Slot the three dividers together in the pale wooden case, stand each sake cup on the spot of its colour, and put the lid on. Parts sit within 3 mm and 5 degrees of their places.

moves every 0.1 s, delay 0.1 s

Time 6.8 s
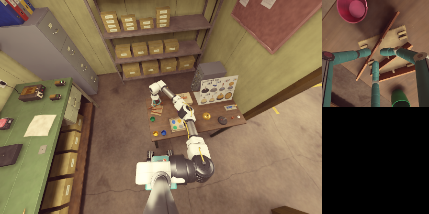C562 R488767399500600500543500410021t500483700i515509700m485509700e550688334

hold
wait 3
R499498498
R498498498
R498498498
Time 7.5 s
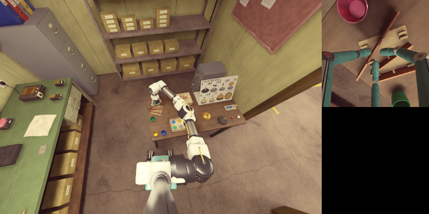C562 R488767399500600500543500410021t500483700i515509700m485509700e550688334

R498498498
hold
hold
R500500499t500501500i499500500m500499500
R500510499t500505500i496497500m504497500
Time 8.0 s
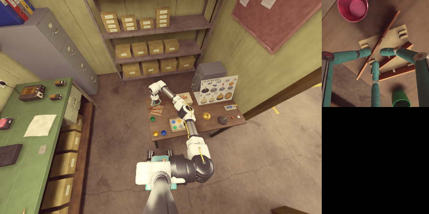C562 R488767399500600500543500410021t500483700i515509700m485509700e550688334

R500519499
R500521499t500505500i496497500m505498500
R500515500t500505500i495498500m505498500
R499508499t500505500i495498500m504498500
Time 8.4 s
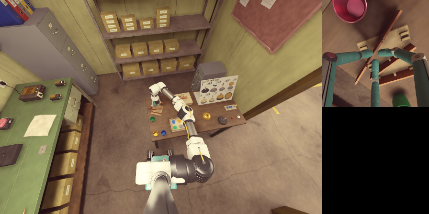C562 R488773399500600500543500410010t500489700i510506700m490506700e549690333

Rt500501500i495497500m504497500
Ri495496500m500499500
hold
Rt500508498i494496497m507495497
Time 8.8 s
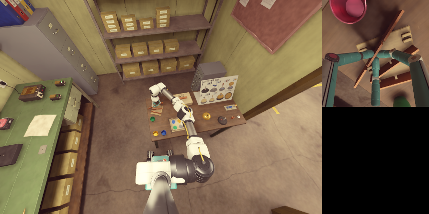C562 R488774399500600500543500410004t500490700i506504700m493505700e548690334

Rt500514495i486491492m515491493
Rt500519493i480487489m521487490
R499498498t500517493
R499489498
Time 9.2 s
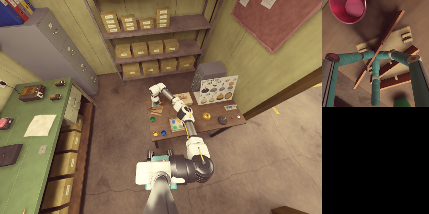C562 R488774399500600500543500410000t500492699i504504699m495504699e548690333

R501478497m518488491
R508464493500501499500
R517457486500503499500
R529463475500504499500e546499498
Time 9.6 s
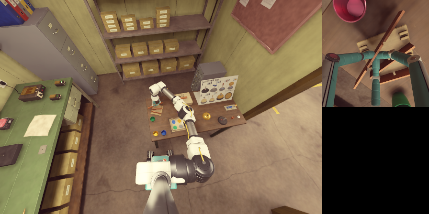C562 R490767397500600500543500410000t500492699i504504699m495504699e555687334

R540476466500505499500
R548489460500506499500
R551495458500506499500
R551499457499506499500
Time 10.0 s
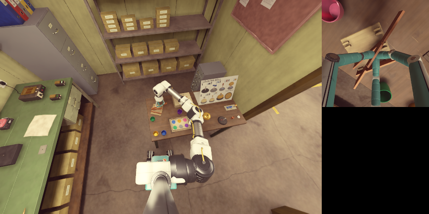C562 R501759388501600501538501407000t500492699i504504699m495504699e570689332

R550499457499506499500
R549499457499506499500
R549498457499506499500
R550499457499506498500
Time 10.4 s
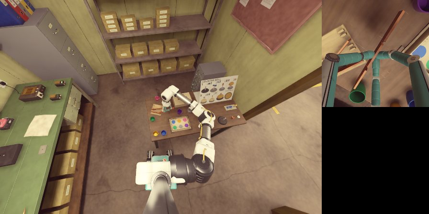C562 R521759372502600501530501405000t500492699i504504699m495504699e596692321

R551499457499506498500
R550499457500506499500
R550499458500506499500
R548503459500505499500
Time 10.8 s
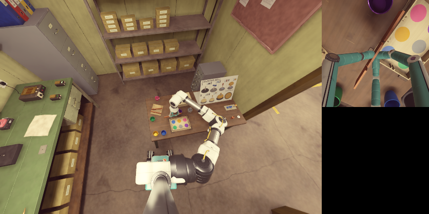C562 R538759358503600501523501403000t500492699i504504699m495504699e614691308

R544507462499504499500
R532513472i482486491m518487491
R520516482
R508513491
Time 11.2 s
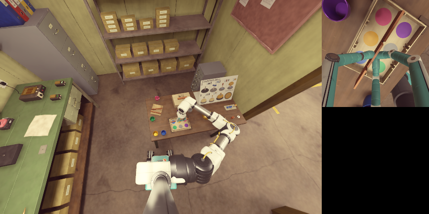C562 R551761347504600501519501402000t500492699i504504699m495504699e623689299

R503506496
hold
hold
hold
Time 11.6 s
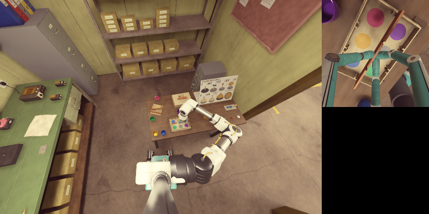C562 R554765345504600501519500402000t500492699i504504699m495504699e625689296

R498502500500501499500
R497505500
R497506500
R497505499
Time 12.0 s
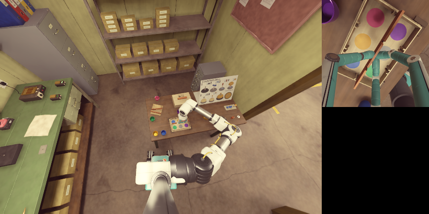C562 R553766345505600500518500402000t500492699i504504699m495504699e624690296

R498504499
R498504499
R499504499500500502500
R500504499500500503500
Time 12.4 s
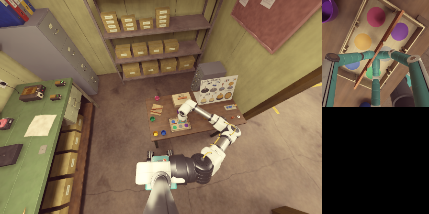C562 R553768345505600500518500402000t500492699i504504699m495504699e624691297

R501505499500500503500
R501507500i481488490m519488491
R500510500500500501500
R500511499
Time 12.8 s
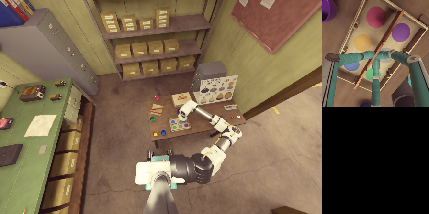C562 R554771345501600500518500402000t500493699i504504699m495504699e625692295

R499509499
R499507499
hold
hold
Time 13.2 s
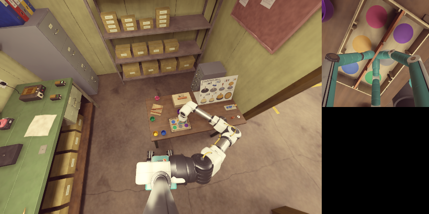C562 R553774345501600500518500402000t500493699i504504699m495504699e625693294

hold
Rt500512495i486490493m514490493
R499499499t500504499i495497498m505497498
R499498499t500499500i501500500m499500500
Rt500499500i501501500m499501500
R499498499t500499500i501501500m499501500
R499496499t500498500i502501500m498501500
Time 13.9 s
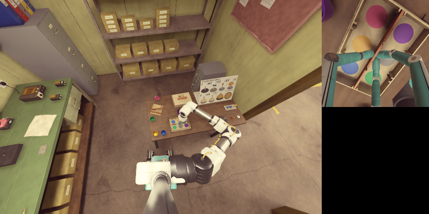C562 R553774345501600500518500402004t500490699i505505700m494505699e625693294

R499488499t500495500i507503500m495502500
R496480501t500492500i509503500m493503500
R484475509t500495500m494502500
R470475519m496501500
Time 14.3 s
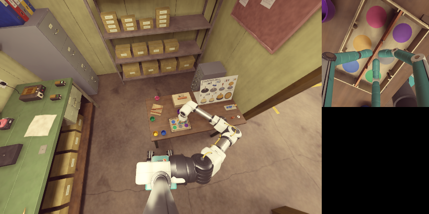C562 R553771346501600500518500402015t500485699i512508699m489508699e625692295

R458483527500501500500
R451490532500502500500
R448496533500502500500
R447498534500502500500
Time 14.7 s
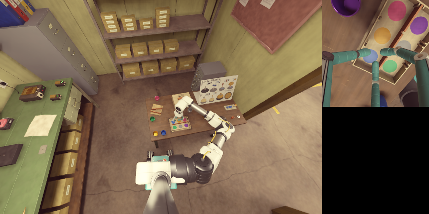C562 R541765354501600500517500401021t500483699i515509700m485509699e615694305

R447498535
R448499535501502500500
R448498535501502501500
R447499534501502501500
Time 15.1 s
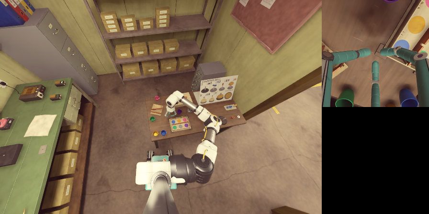C562 R522764368501600499514499401021t500483699i515509700m485509699e593696321

R447498534501502500500
R448499534501502500500
R449499533
R453502530
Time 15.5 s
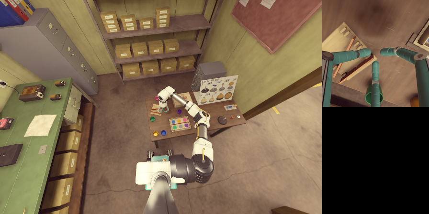C562 R506764378501600499512499401021t500483699i515509700m485509699e578695327

R463505524501501500500
R475508516
R487506508
R494503502
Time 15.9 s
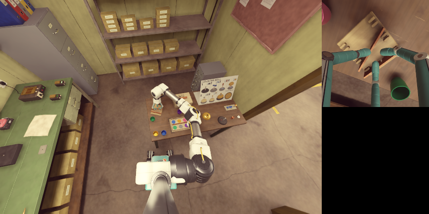C562 R493767388501600499511499401021t500483699i515509700m485509699e561693332

hold
hold
hold
hold
